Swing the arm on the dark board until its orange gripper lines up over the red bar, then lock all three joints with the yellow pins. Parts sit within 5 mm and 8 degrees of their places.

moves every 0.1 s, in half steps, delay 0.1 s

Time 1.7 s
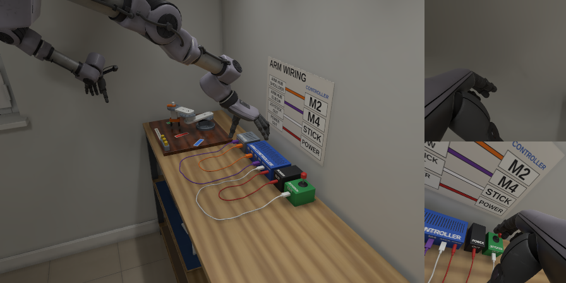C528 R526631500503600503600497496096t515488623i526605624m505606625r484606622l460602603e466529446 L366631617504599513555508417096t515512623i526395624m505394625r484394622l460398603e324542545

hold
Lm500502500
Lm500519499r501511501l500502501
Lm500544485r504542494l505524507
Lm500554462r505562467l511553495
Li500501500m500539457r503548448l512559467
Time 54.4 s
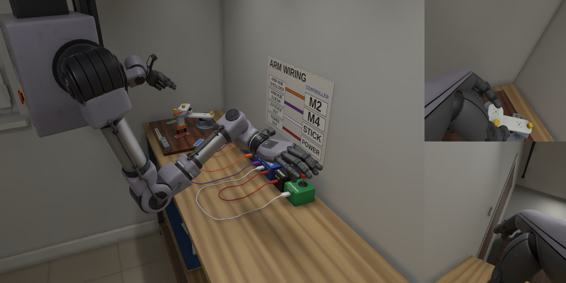C528 R557630434558567454528430434096t515488623i526605624m505606625r484606622l460602603e453635427 L449624623577564499514483402017t515475624i522432625m505456574r489460566l473462559e347613559

hold
hold
hold
hold
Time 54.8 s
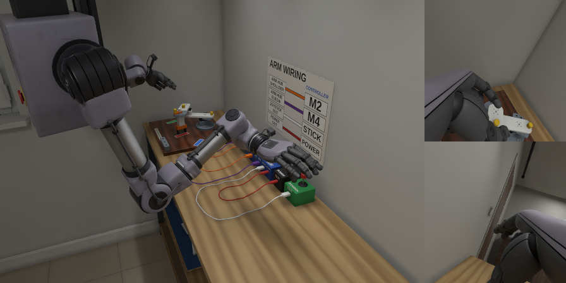C528 R557630434558567454528430434096t515488623i526605624m505606625r484606622l460602603e453635427 L449625623577564499514483402017t515475624i522432625m505456574r489460566l473462559e347613559

hold
hold
hold
hold
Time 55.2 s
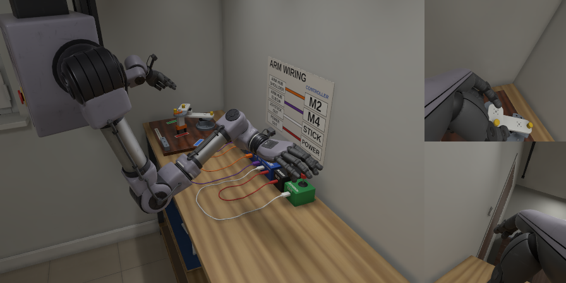C528 R557630434558567454528430434096t515488623i526605624m505606625r484606622l460602603e453635427 L449625623577564499514483402017t515475624i522432625m505456574r489460566l473462559e347613559

done
